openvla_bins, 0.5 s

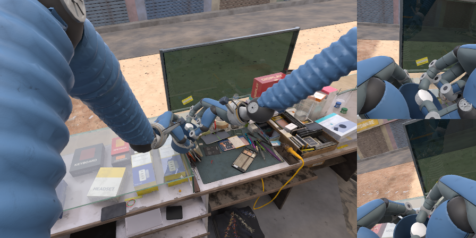R 43 38 795, -67 61 43, -7 -62 78, 15, tips 29 46 176, 31 102 178, 11 71 106, -18 67 94. L 34 73 819, 61 43 67, 33 63 -71, 93, tips 26 -17 198, 37 -136 200, 7 -136 200, -22 -132 194. Camera 806, -8 -79 -61

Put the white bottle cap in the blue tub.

128 128 128 128 128 128 19 127 127 129 128 128 128 128 127 130 128 128 129 128 128 128 128 128 128 130 128 128 128 128 128 128 128 128 128 128 128 128
